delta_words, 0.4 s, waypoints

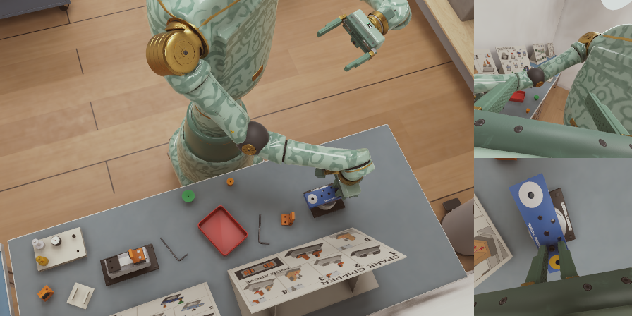R 383 1326 472, 0 100 0, -22 0 98, 17. L 314 989 743, -83 7 -56, -56 -9 82, 110. Base. Camera 2288, 5 92 39, 100 -5 0

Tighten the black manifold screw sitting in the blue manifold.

R left 1 down 1 near 1 ccw 49 L right 0 B500500500
